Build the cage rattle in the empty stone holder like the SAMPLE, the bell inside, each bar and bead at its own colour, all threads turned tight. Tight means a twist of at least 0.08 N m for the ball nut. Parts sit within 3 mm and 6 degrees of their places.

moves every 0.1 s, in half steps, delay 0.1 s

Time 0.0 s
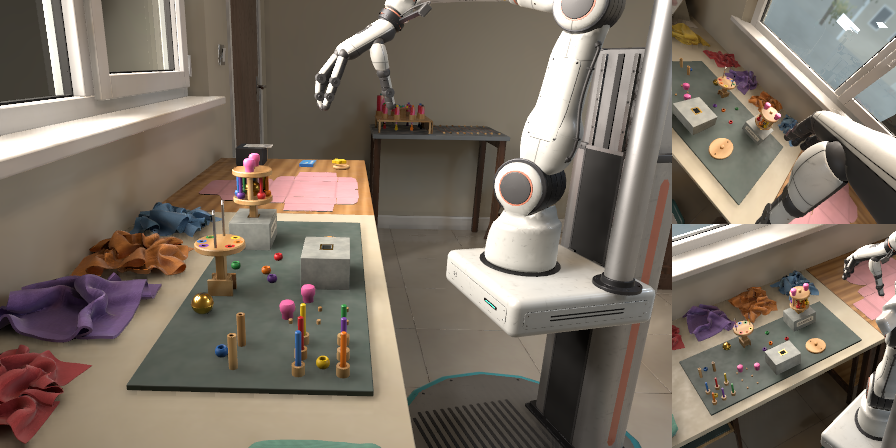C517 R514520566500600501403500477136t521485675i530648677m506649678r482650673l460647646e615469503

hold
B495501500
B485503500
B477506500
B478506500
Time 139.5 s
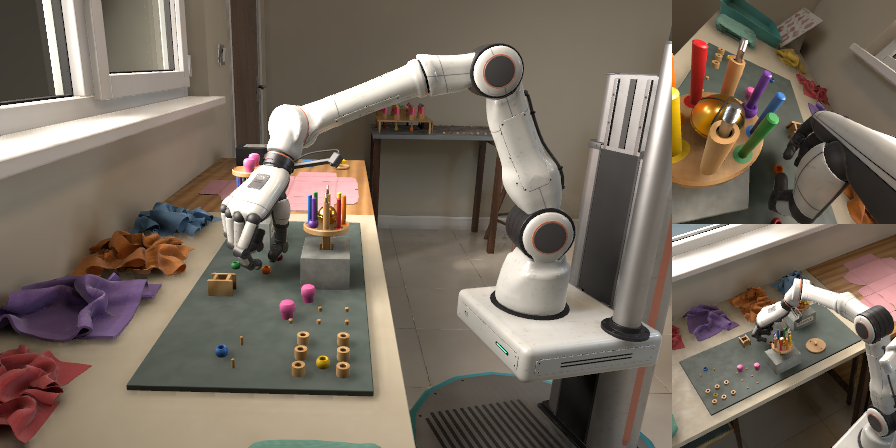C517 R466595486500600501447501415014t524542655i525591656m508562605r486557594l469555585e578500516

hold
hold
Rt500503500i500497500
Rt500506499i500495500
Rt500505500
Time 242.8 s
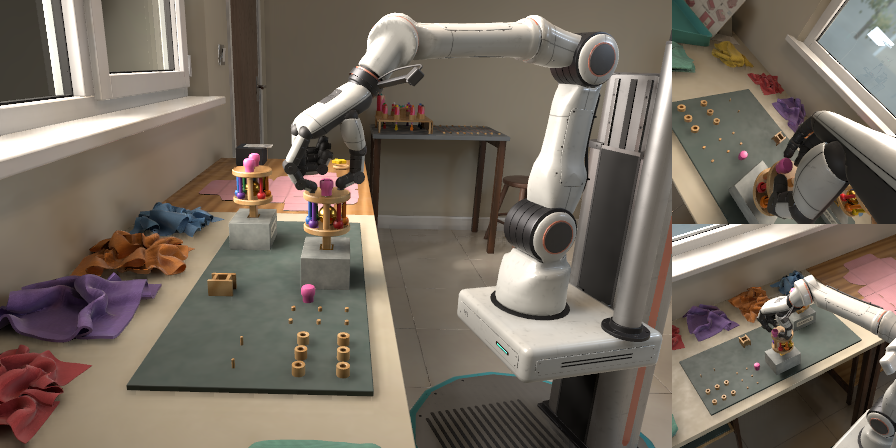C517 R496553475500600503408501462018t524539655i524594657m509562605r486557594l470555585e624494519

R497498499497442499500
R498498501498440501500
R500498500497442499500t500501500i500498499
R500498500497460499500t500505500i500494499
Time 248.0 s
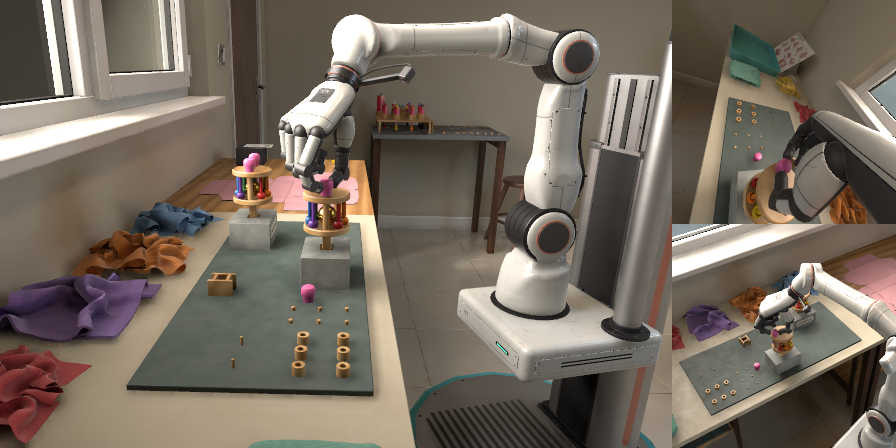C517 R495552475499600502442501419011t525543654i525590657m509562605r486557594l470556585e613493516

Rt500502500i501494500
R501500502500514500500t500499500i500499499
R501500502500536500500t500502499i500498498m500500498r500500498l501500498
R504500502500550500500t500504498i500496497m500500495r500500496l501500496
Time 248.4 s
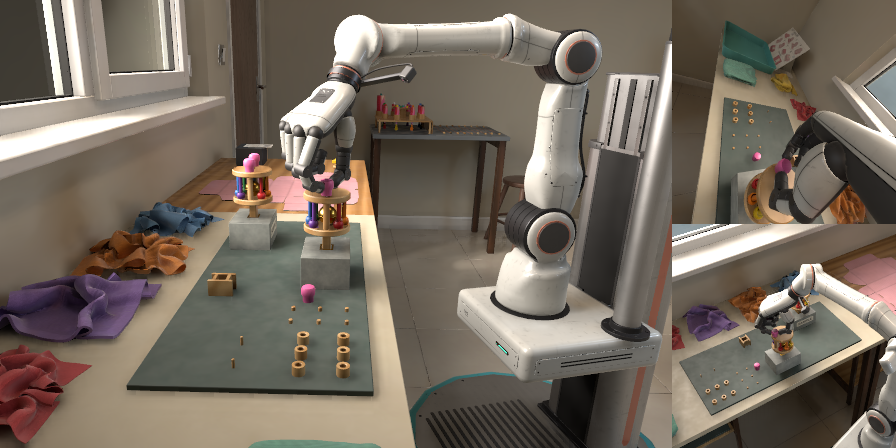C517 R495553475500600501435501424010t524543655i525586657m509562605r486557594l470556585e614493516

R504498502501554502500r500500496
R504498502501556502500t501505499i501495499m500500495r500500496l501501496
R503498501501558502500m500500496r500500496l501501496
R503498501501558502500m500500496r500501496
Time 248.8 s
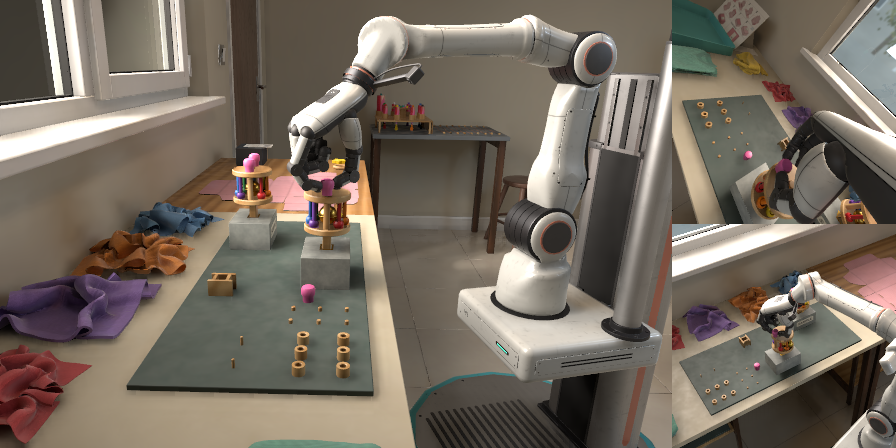C517 R496553475501600501410501456008t524544654i525586656m509562598r486557588l470556580e623493518

R503500501501558502500t501505498m500500496r500501496l500501497
R503500501503560501500m500500496r500501496l500501497
R501498502503564501500m500500496r499501496l500501497
R500498500503568501500m500501496r499501497l500501497
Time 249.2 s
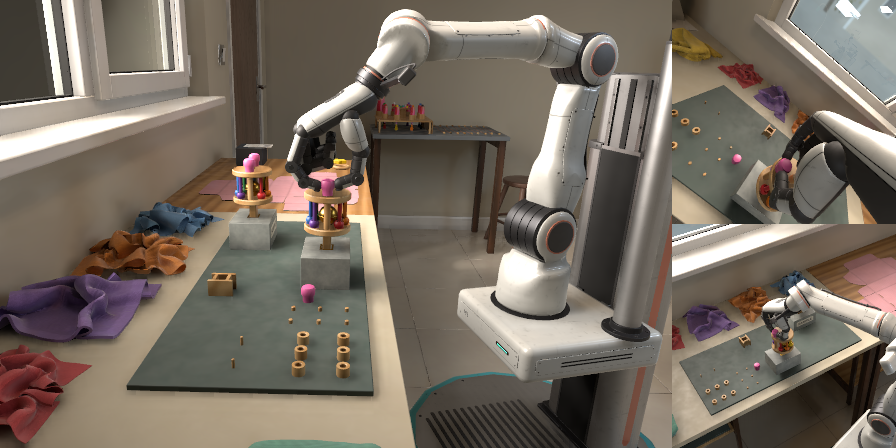C517 R496552475500600501400500499008t524544654i526586656m509562593r486558583l470558575e625494520

R502498499503570501500
R502498499502572499500m500502498r500502498l500501498
R503498501502574499500
R502498499502572499500
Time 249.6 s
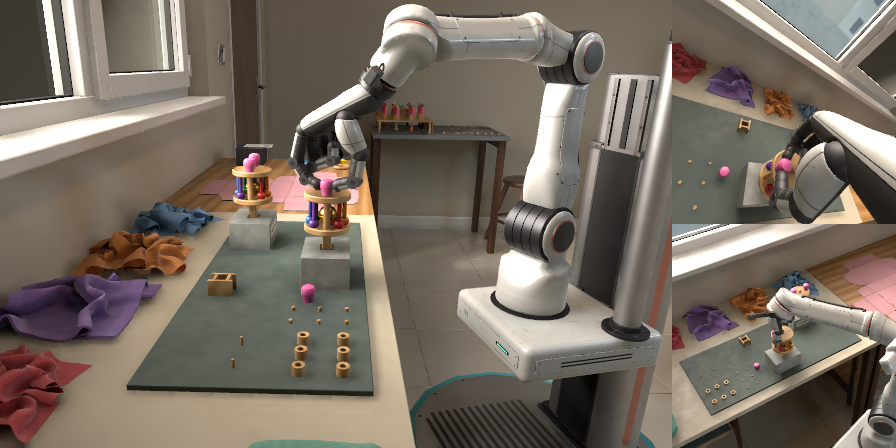C517 R496552475500600500413500550009t524544654i526586657m509564589r486560580l469559573e617493518

R502498499502568499500
R502500499502554496500
R502500499502538496500t501503499i500497499
Rt500501500i500499500
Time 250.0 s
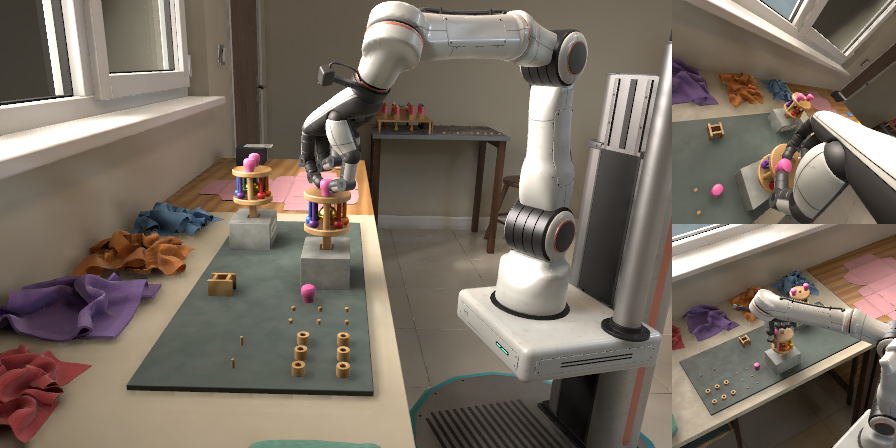C517 R497552475500600500443500582009t524544654i525586657m509564589r486560580l469559572e606493511

Rt500499500i500501500
Rt500498500i500502500
Rt500498500i500502500
Rt500497500i500502500
R501498502t499495500i499507500m500499504r500499502l500499502
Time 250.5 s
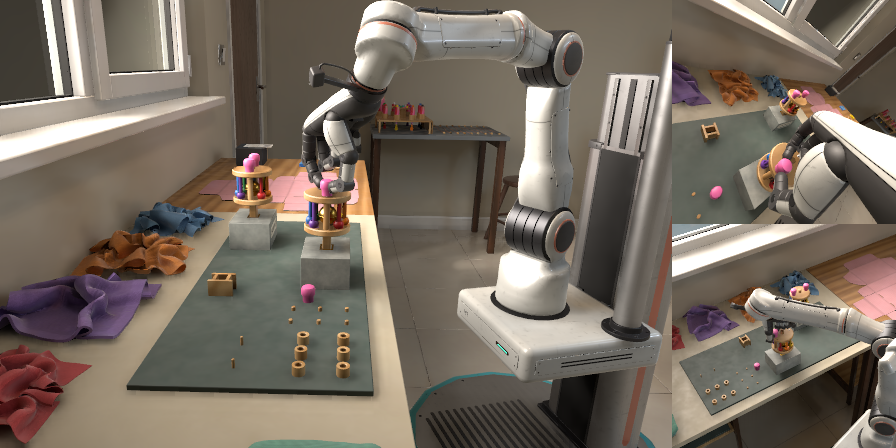C517 R497552475501600501447500585013t524542655i525588657m509564589r486560580l469559572e603494509

Rt500497500m500498509r500496505l501496504
Rt500499500m500497511r500498508l500499506
R501498502500498500500i500501499m500499510r500499506l501499504
R499498503500472500500m500500507r500500503l500501505
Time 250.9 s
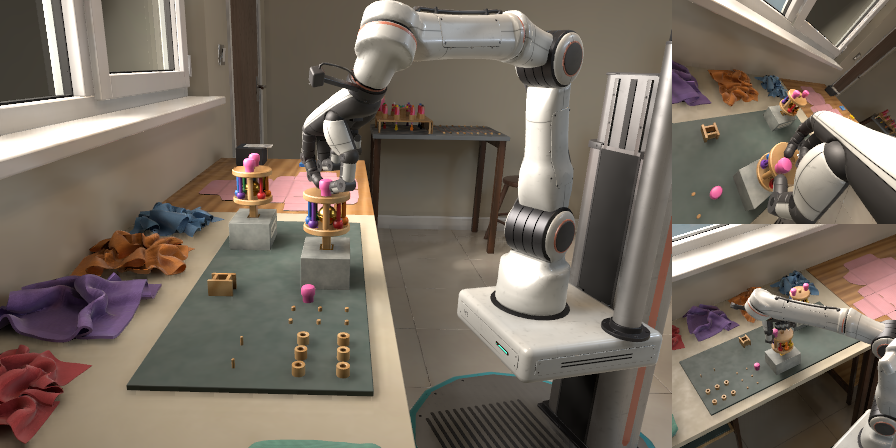C517 R497552475501600501447500585018t524538655i524595657m509561600r486557586l469557578e603494509

R498498504498434501500m500501504r500500503
R498498504498410501500r500500503l500500502
R499498503498404501500r500500503l501500502
R500496500497408502500r500500503
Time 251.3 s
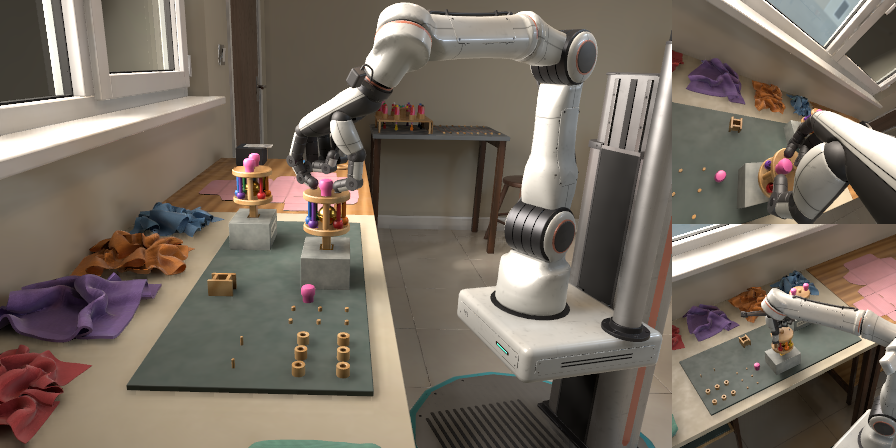C517 R496553475502600502412501548019t524538655i524595656m509562605r486557590l469557581e612493516

R500496500496424505500r500500503l500499502
R499496503496434505500l500499501
R499498503497438502500l500499501
R498498501497440502500l501499501
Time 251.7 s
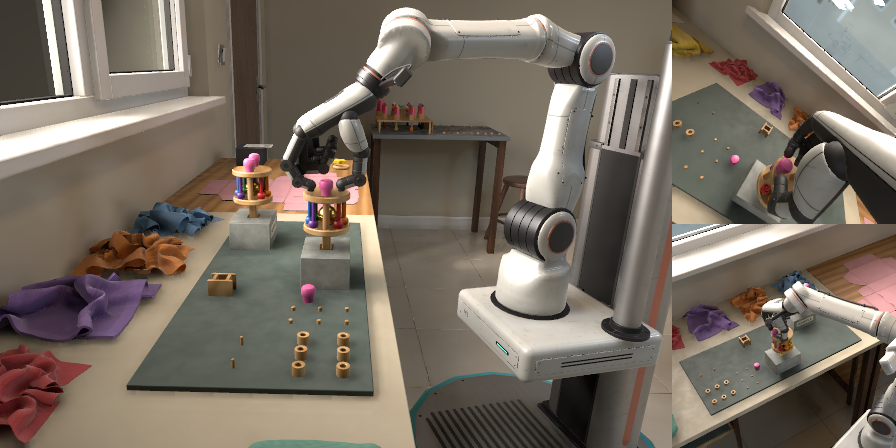C517 R496552475501600502400501494019t524538655i524595656m509562605r486557594l469556584e623493520

R498498501497444502500
R498498501498444501500
R498498501498444501500
R499498498497442499500
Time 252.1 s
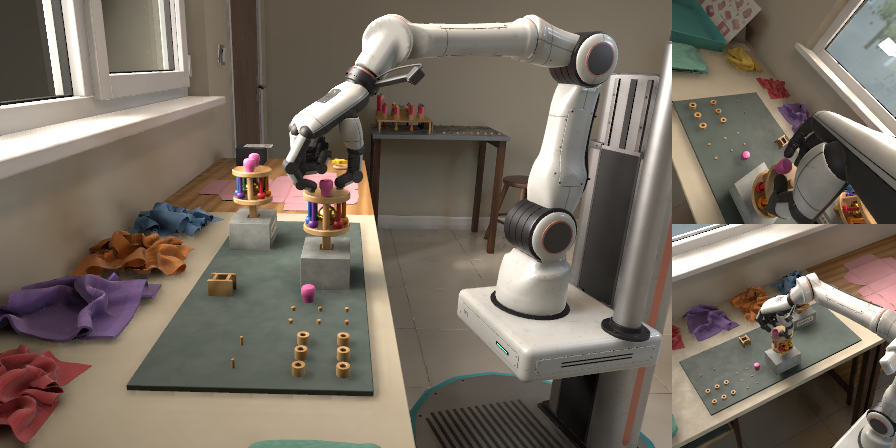C517 R495552475500600502412501452019t524538655i524595656m509562605r486557594l470555585e623493518

R499498498497442499500
R497498499497440499500t500501500i500499500
R498498501497458499500t500505500i500495500
hold
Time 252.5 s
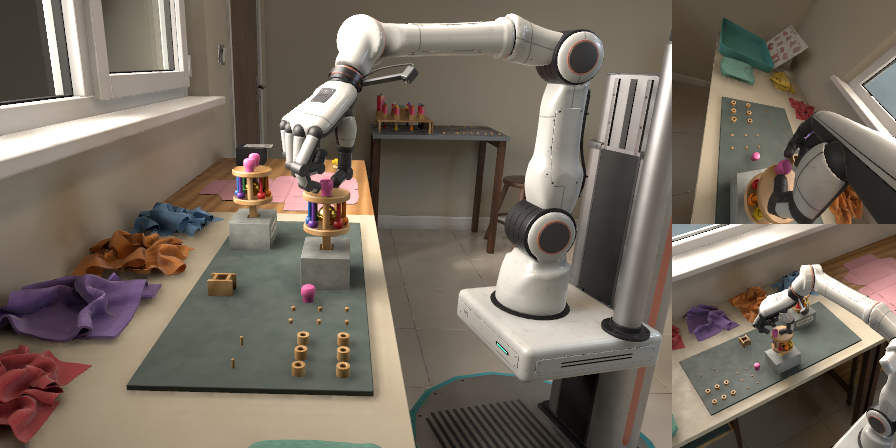C517 R495552474499600502440501420018t524539655i524594656m509562605r486557594l470555585e615493516

R503500501499500498500i500495500
R503500501499504498500t500502500i500495500
Rt500497500i501495500
R501500502500504500500i501495500
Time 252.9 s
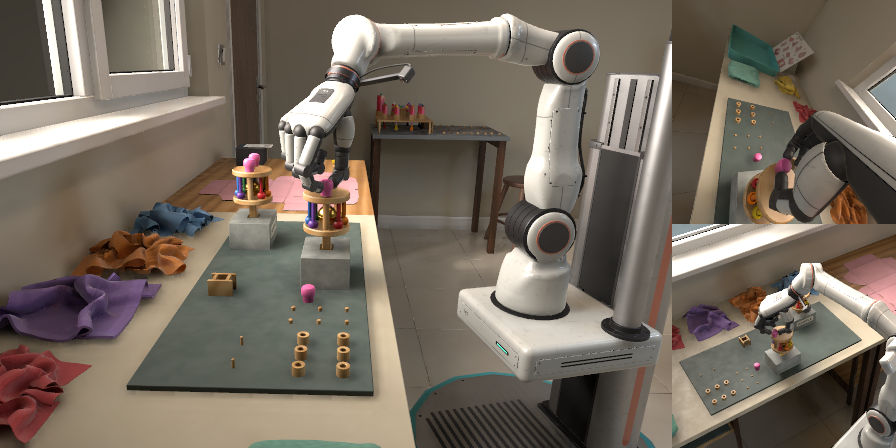C517 R495552474499600501441501419010t524543655i525588657m509562605r486557594l470555585e613493516

R501500502500520500500t500501499i500499499
R501498502500538500500t501506498i500497498m500500497r500500497l500501498
R502496503500550500500t501507498i501496498m500500495r500500496l501500496
R504498502501556502500r500500496l501501496
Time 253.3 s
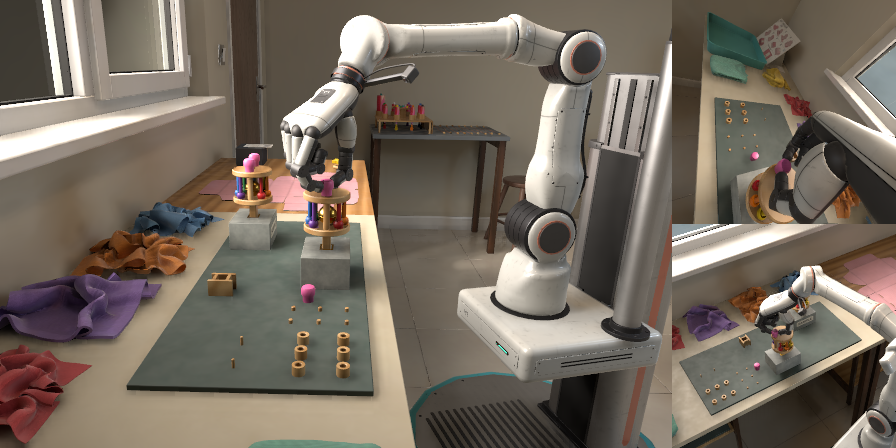C517 R495553475500600501427501432009t524543654i525585656m509562603r486557592l470556583e617493516

R503498501501558502500i501496499m500500495r500500496l501501496
R503498501501558502500t500505499m500500496r500500496l501501496
R503498501501558502500i500495499m500500496r500501496
R503498501501558502500t501505499i500495498m500500496r499501496l500501497
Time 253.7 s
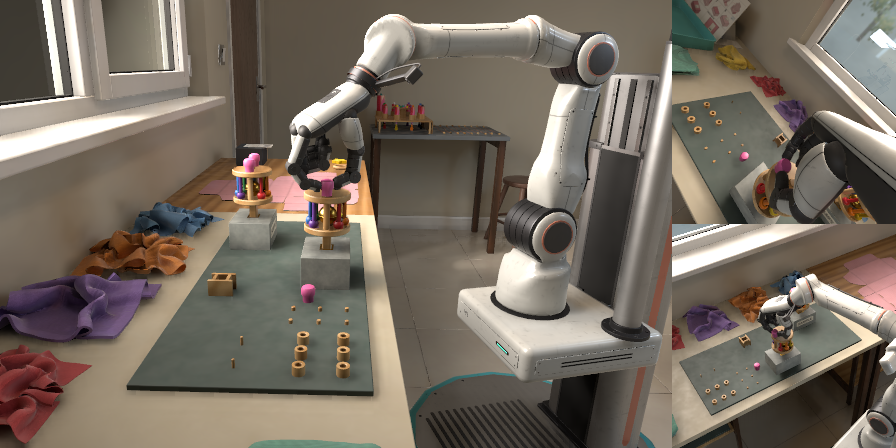C517 R496552475500600500405501469008t524544654i526585656m509562597r486557587l470557578e624493519

R503500501503560501500m500500496r499501496l500501497
R503500501503560501500m500500496r499501496l500501497
R501498502503566501500m500501496l500501497
R501498502503570501500
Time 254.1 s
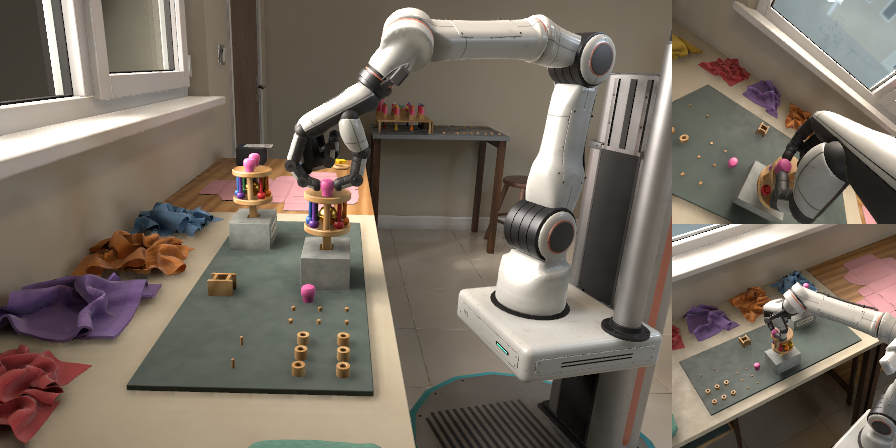C517 R496552475500600500401500513008t524544655i525585656m509562591r486558582l470558574e623494521

R502498499502572499500m500502498r500502498l500501499
R502498499502572499500
R502500499503572498500
R502500499503568498500r500502499
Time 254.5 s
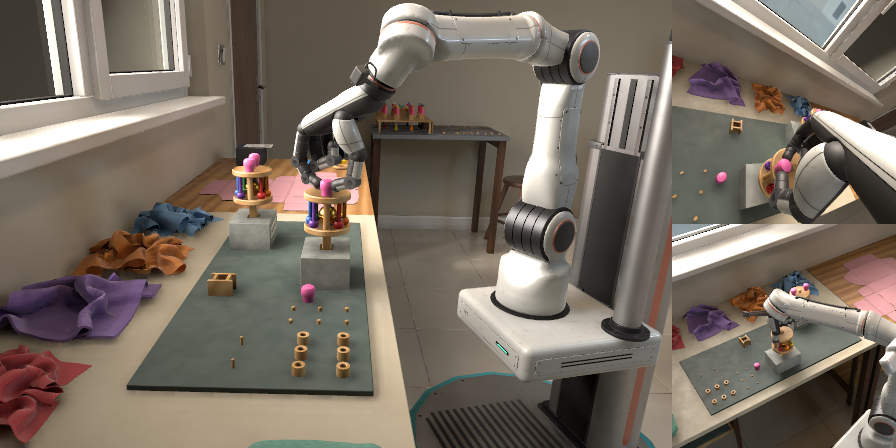C517 R496552475499600500422500562009t524544655i525585656m509564589r486560580l469560572e614493517

R501498497502552499500
R502498499501536497500
R501498502501518497500
Rt501503499i501497499
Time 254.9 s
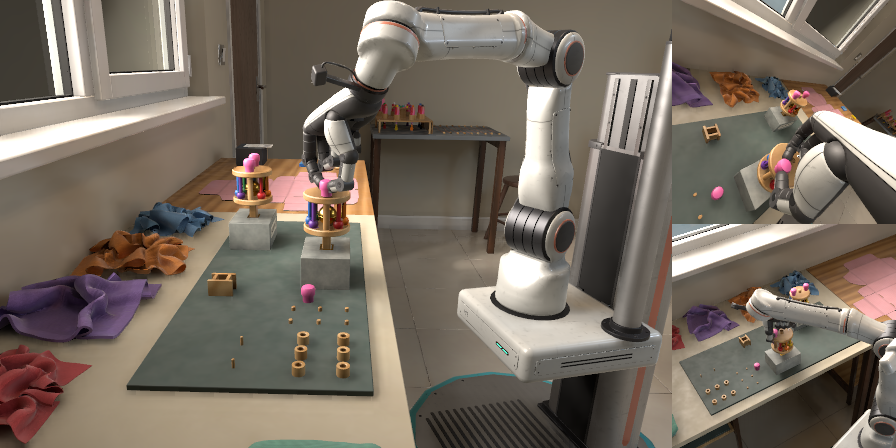C517 R497552474499600500448500585009t524544655i525585656m509564589r486561579l469560572e604493509

R501498502502498499500t500501500i500499500
R501498502502496499500t500499500i500501500
R501498502500496500500t500498500i500502500
R501500502500482500500t500498500
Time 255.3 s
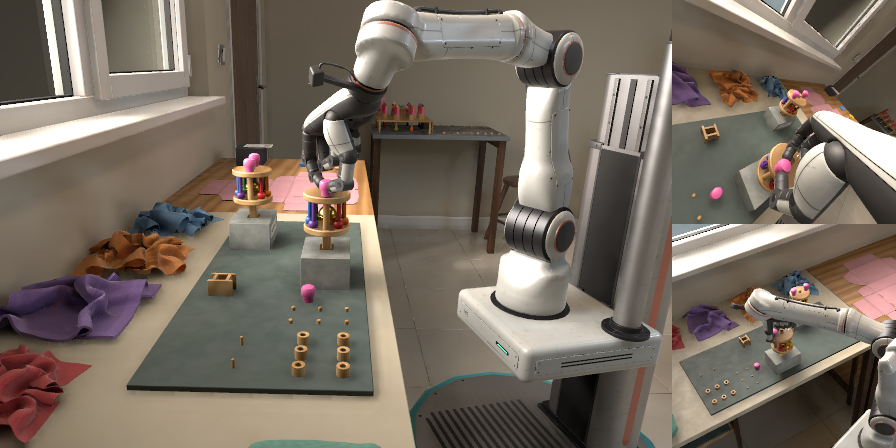C517 R497552474500600501447499585011t524543655i525586657m509564589r486561579l469560572e603494509

R499500503500446500500t500497500i499502500
R499498503499416498500t500495500i499507500m500499505r500498503l501498503
R501496504498406501500t500497500m500498510r500498505l500498504
R499498503497406502500m500497511r500496506l501497508
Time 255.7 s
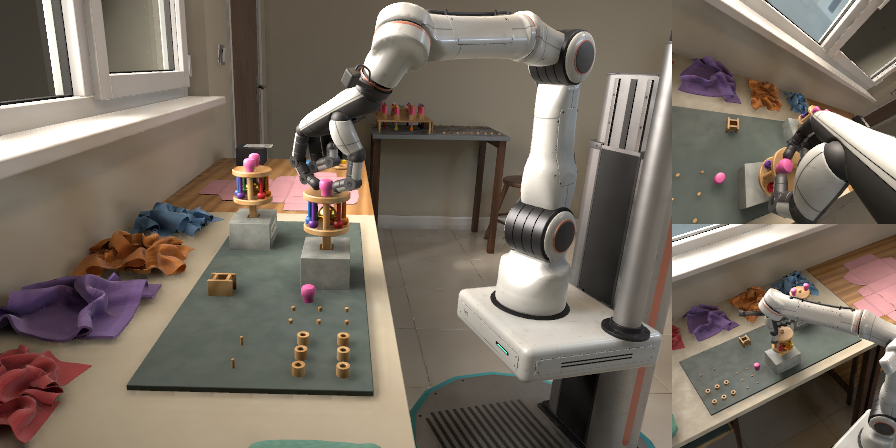C517 R496552475502600502415501553018t524539655i524592657m509563592r486560581l469558574e611493515

R500498500497418502500m500500508r500498508l500499505
R498496501497432502500m500500506r500500506l500500504
R500496500497436502500r500500506l500500502
R499498503497438502500m500500503r500500503l501500502
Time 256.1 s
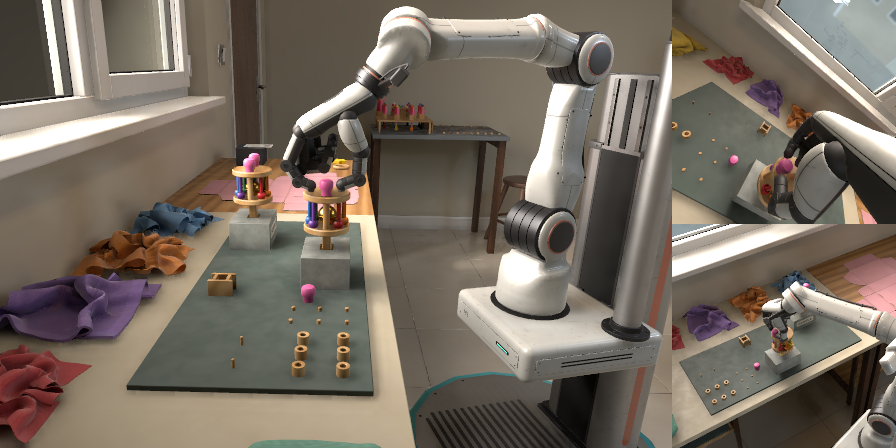C517 R496552475502600502400502498019t524538655i524594657m509562604r486558590l469557581e622493520

R499498503497442502500r500500503l501500502
R498498501497444502500l501500502
R497498499497444502500l500499502
R497498499496442501500l500499501
